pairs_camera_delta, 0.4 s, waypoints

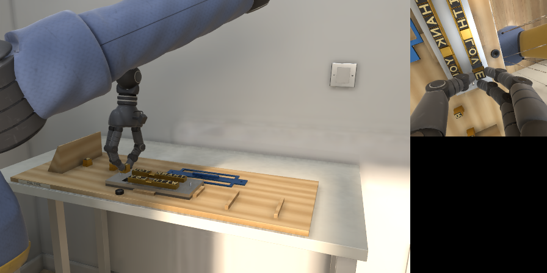R -248 81 1106, -7 99 9, -68 2 -74, 9, tips 0 -18 176, 15 20 178, -15 7 177. Base. Camera 447, 1 -97 -26

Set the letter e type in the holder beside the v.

position x=+4 y=+5 z=-5 rotation rx=-0.6 ry=-0.1 rz=-0.1 grip=-9 thumb thumb_x=+0 thumb_y=+3 thumb_z=-1 index index_x=+0 index_y=-4 index_z=-1 middle middle_x=+0 middle_y=+1 middle_z=+0
